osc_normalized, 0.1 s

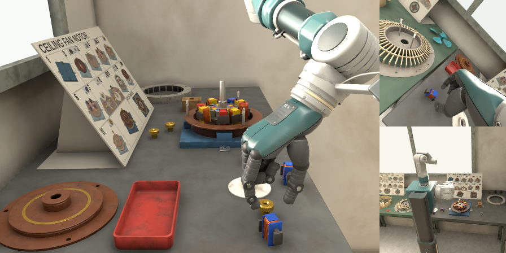R 405 251 63, 0 0 -100, 97 24 0, 21, tips 15 22 124, 15 72 125, 7 43 74, -10 41 66, -22 40 59. Base. Camera 488 688 332, 6 -94 -34, -100 -5 -4

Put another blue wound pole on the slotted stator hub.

[-0.001, 0.011, -0.005, 0.000, 0.000, 0.000, 0.57, 0.000, 0.000, 0.000, 0.000, 0.000, 0.000, 0.000, 0.000, 0.000, 0.000, 0.000, 0.000, 0.000, 0.000, 0.000, 0.000, 0.000, 0.000]
